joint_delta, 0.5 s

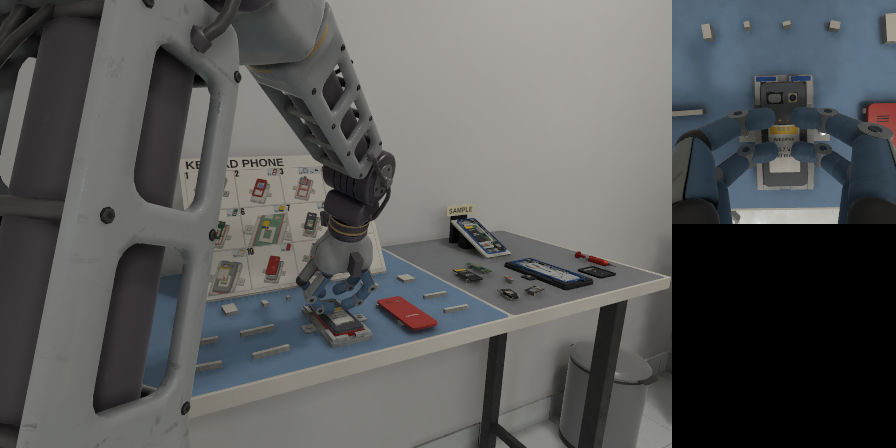R joints -2 13 109 22 44 31, 859 83 36, 26 27 -93, 73 -69 0, 13, tips 18 -15 130, 18 14 130, -18 14 130, -18 -14 130. Torso joints 198. Base. Camera 279 -164 323, 90 37 -23, 38 -92 0

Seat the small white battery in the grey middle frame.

R500505507505489494501t500500500i500501500m500501500r500499500 B500500500
